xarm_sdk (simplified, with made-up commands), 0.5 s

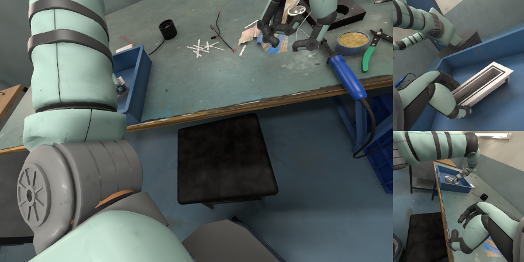R 474 171 165, -36 -4 -93, -5 100 -2, 10, tips 14 24 91, 14 56 91, 5 36 62. L 277 623 39, -24 2 -97, 15 99 -1, 36, tips 12 -14 104, 17 -63 105, 4 -62 105. Camera 258 64 356, 17 54 -83, 67 -68 -30
right.set_servo_cartesian([473.8, 171.3, 165.0, -178.5, -21.1, -177.7])
right.set_gripper_position(103)
right.move_thumb(14.4, 23.6, 90.5)
right.move_index(14.4, 55.6, 91.4)
right.move_middle(5.1, 36.4, 61.9)
left.set_servo_cartesian([276.7, 622.8, 39.2, -179.2, -13.8, 170.9])
left.set_gripper_position(382)
left.move_thumb(12.4, -13.6, 104.5)
left.move_index(17.3, -62.7, 105.2)
left.move_middle(3.5, -62.1, 105.5)

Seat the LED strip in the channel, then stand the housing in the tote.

right.set_servo_cartesian([473.7, 171.3, 165.1, -178.6, -21.1, -177.7])
right.set_gripper_position(102)
right.move_thumb(15.0, 23.1, 90.2)
right.move_index(15.1, 55.6, 91.2)
right.move_middle(5.0, 36.5, 61.6)
left.set_servo_cartesian([276.7, 622.5, 39.5, -179.3, -13.8, 170.9])
left.set_gripper_position(664)
left.move_thumb(12.3, -0.8, 104.5)
left.move_index(17.3, -77.2, 105.3)
left.move_middle(3.5, -77.0, 105.5)
